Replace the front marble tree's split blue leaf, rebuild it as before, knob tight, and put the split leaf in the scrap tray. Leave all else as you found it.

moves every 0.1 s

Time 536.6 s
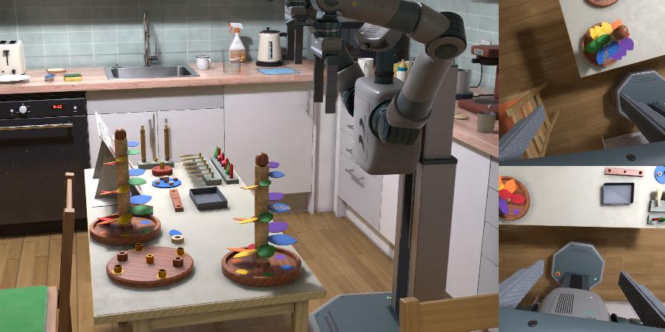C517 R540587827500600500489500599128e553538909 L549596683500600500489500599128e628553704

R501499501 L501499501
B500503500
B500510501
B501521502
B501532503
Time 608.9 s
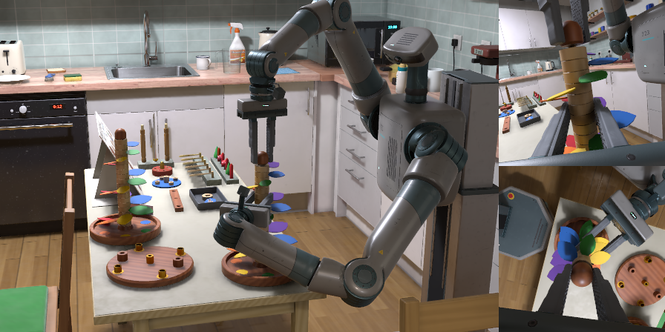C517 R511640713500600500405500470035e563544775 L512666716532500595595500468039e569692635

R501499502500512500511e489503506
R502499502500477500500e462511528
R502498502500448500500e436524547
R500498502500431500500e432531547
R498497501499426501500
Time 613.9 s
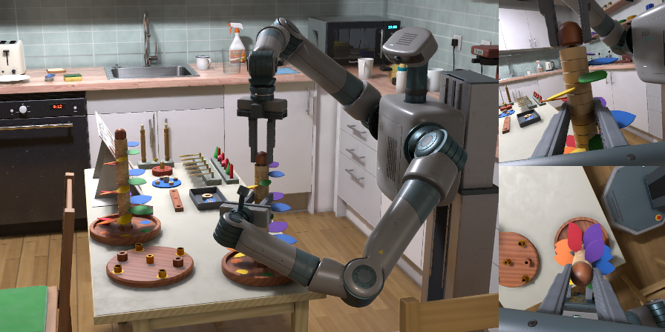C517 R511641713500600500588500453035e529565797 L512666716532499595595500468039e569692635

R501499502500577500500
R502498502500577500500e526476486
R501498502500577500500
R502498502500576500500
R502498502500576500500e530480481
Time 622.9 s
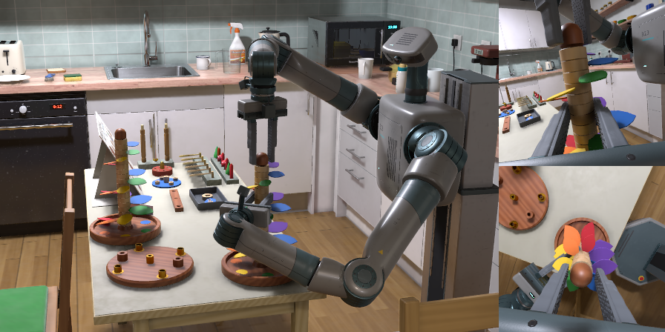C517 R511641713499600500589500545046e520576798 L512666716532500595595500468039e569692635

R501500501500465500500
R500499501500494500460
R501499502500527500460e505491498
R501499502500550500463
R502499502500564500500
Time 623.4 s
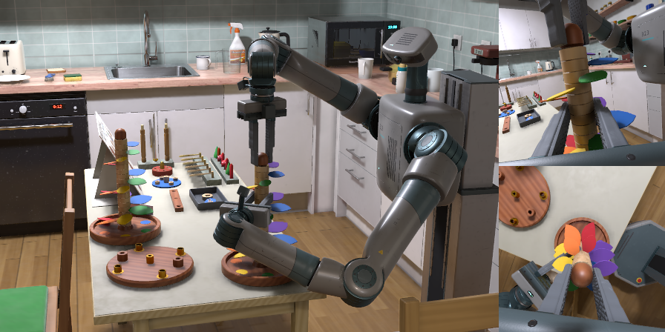C517 R511641713500600500587500549035e520577798 L512666716532499595595500468039e569692635

R502499502500568500500e514479497
R502499502500569500500
R502499502500569500500
R501499502500569500500
R501499502500570500500e519478492
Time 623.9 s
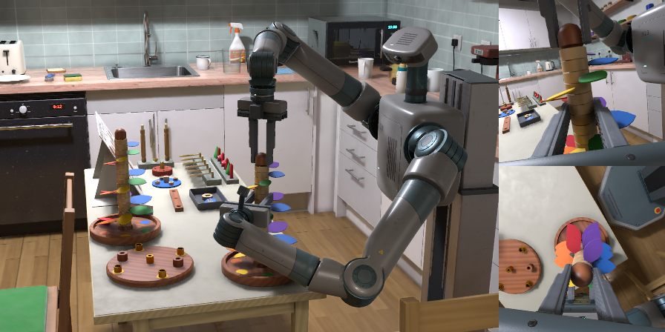C517 R511641713500600500584500446035e526568797 L512666716532500595595500468039e569692635

R501499502500570500500
R501499502500570500500
R501499502500570500500
R500499502500569501500
R500499502500570501500e525478486
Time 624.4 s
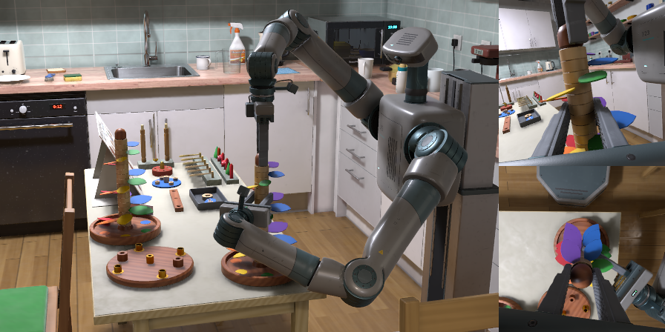C517 R511641713500600500500500400036e535558794 L512666716532499595595500468039e569692635

R500499502500570501500
R500499502500570500500
R500498502500560500500
R501498502500538500500
hold
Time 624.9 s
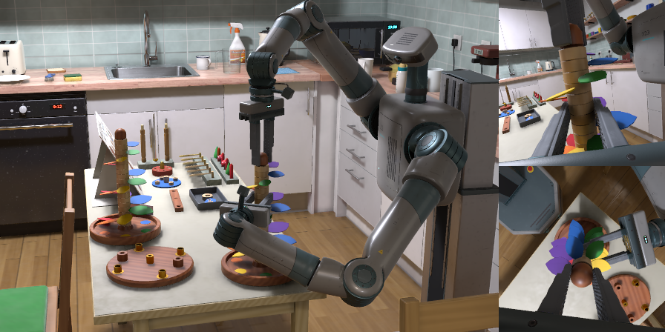C517 R511641713500600500427500432035e545551789 L512666716532500595595500468039e569692635

R501498501500506500500
hold
hold
R501498501500520500500e500501498
R501498501500539500500e501500497
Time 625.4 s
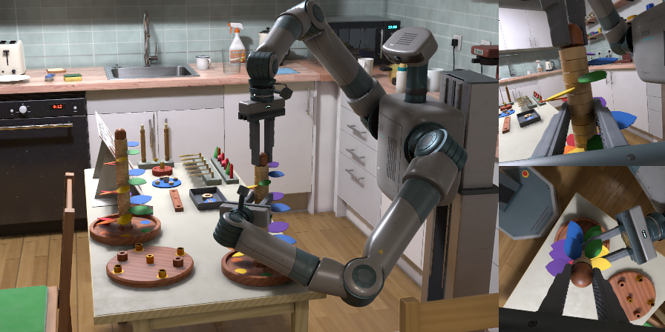C517 R511641713500600500423500436035e546550788 L512666716532500595595500468039e569692635

R501499501500555500500e505498495
R501499502500556500500
R501499502500541500500
hold
R501499501500509500500
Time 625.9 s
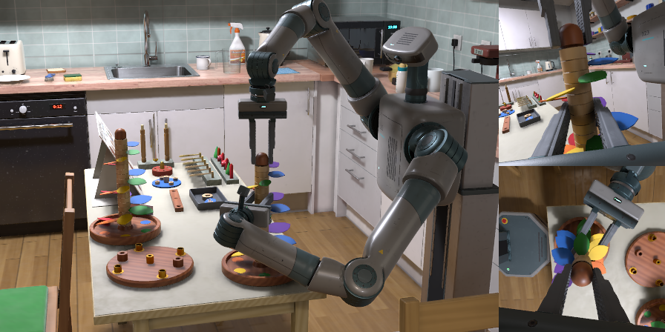C517 R511641714500600500400500495035e550548786 L512666716532500595595500468039e569692635

hold
hold
hold
L501499500499506500500
R501499501500501500519 L502499500499511500500
L502499500499511500500
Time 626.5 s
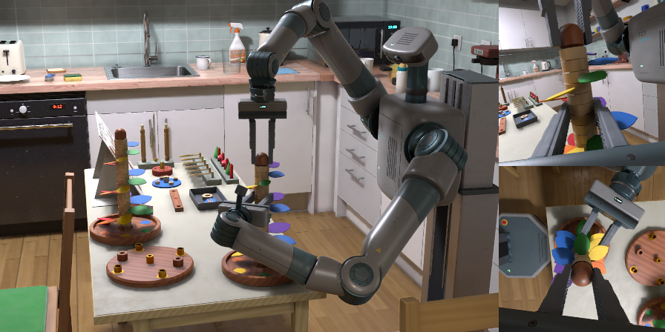C517 R511641714500600500400500497040e550548785 L512666716537500593593500463039e566691636

hold
L501499501500502501500
R501498501500500501516 L501499501500501501523
R501493501
R501485501 L500499500500500500517
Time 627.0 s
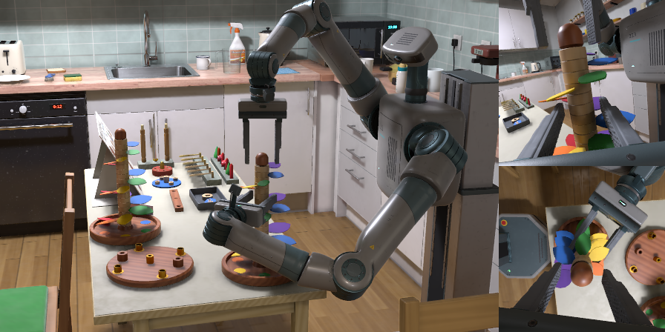C517 R511641713500600500400500497070e550548785 L512666716542500591591500458062e563690639

R501470501 L499499497
R501457502 L496499491
R501448502 L491499479e495489495
R501447502 L485499468e491484494
R502456501 L480499456e487478494
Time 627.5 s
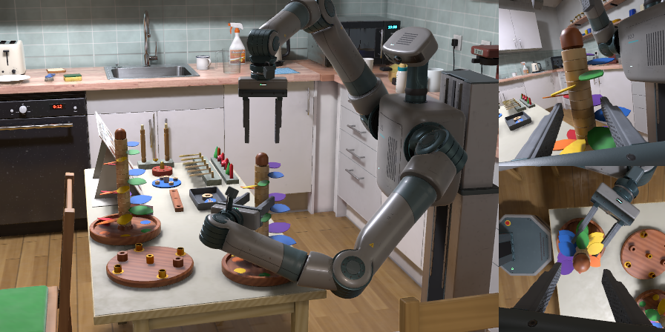C517 R511626714499600500400499497070e554545787 L510666711542500591591500458064e562687637

R502469501 L477499448e483474497
R502483501 L477498448e481472499
L479499455e481466496
L485499468e485464491
L490498478e489466489
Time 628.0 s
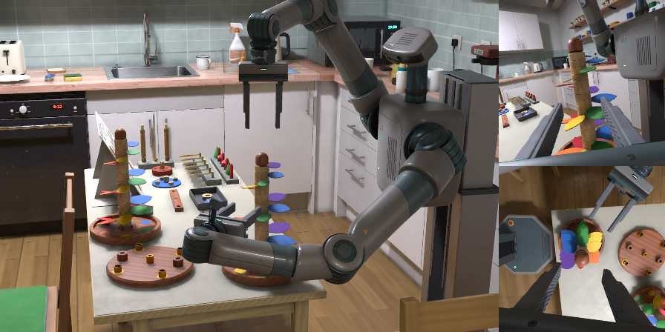C517 R511616713500600500400500497070e556543787 L500666690542500591591500458064e556675635

L496498488e493477492
hold
hold
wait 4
R500500502
hold
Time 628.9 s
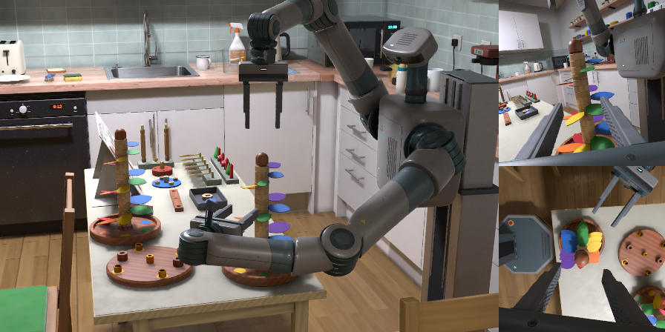C517 R511616713499600500400499497070e556544787 L498666686542500591591500458064e555670632

hold
hold
hold
hold
hold
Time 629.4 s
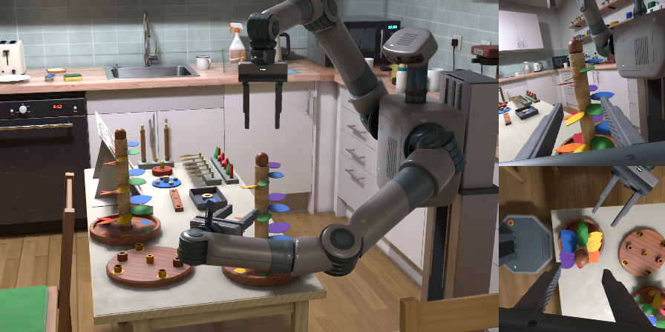C517 R511616714499600500400499497070e556544787 L498666686542500591591500458064e555670632

hold
hold
hold
hold
hold
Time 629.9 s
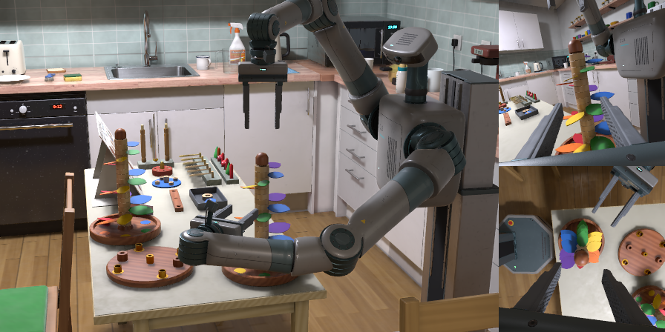C517 R511616714499600500400499497070e556544787 L498666686542500591591500458064e555670632

done
